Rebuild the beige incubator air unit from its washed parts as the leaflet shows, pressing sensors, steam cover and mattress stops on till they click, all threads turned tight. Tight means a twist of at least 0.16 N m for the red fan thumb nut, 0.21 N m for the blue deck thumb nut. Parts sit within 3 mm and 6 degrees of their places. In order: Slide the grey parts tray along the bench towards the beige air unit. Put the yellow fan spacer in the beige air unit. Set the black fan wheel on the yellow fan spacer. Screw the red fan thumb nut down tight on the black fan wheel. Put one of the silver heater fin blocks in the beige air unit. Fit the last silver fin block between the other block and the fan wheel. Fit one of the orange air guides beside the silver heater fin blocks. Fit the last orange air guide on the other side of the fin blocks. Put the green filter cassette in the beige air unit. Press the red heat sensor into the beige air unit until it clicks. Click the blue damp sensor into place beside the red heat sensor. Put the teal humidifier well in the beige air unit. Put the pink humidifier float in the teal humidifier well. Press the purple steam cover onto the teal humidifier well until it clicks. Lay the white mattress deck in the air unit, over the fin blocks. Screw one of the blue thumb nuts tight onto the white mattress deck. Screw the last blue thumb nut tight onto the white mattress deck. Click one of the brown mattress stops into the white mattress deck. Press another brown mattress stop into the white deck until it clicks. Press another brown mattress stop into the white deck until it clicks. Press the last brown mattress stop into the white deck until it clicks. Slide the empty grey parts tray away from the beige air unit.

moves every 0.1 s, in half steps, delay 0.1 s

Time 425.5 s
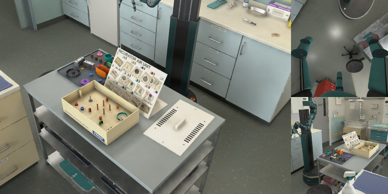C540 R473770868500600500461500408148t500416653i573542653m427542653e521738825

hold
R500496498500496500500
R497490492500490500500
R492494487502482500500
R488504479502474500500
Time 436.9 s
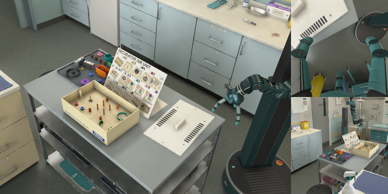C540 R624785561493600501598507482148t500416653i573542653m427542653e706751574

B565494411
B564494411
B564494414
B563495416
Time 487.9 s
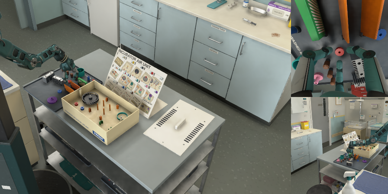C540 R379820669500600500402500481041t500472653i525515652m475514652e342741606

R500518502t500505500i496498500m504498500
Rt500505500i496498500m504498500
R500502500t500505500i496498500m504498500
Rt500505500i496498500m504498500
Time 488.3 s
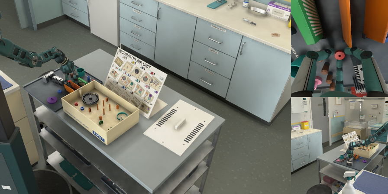C540 R379823670500600500402500481030t500478653i521512652m480512652e343739609

Rt500505500i496498500m504498500
Rt500503500i496498500m504497500
R500498500t500504498i495497498m505497498
R500480500t500512494i485491492m515491492
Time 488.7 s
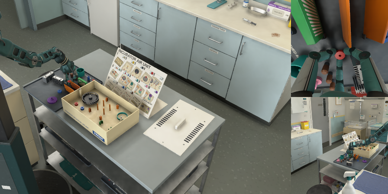C540 R379823669500600500402500481024t500481653i519511653m482510653e343739608

R500454500t500520489i476486484m524486484
R502426498t500521488i474485483m526485482
R507408493
R528410477t500520489i475486484
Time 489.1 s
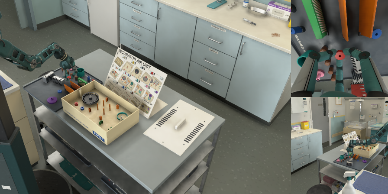C540 R379812669500600500402500481021t500483652i517510652m483510652e342742605

R551424456
R572448440
R583468428
R584480422500498500500
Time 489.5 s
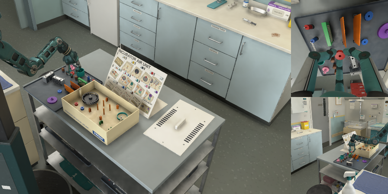C540 R390798660500600500402500481021t500483652i517510652m484510652e344746598

R579480417
R573480413
R569478412
R566480408
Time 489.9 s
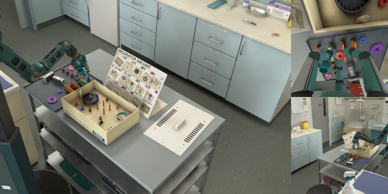C540 R406794643500600501402500480021t500483652i517510652m484510652e349749589

R562478407498498500500
R555480401
R551484400
R540508411
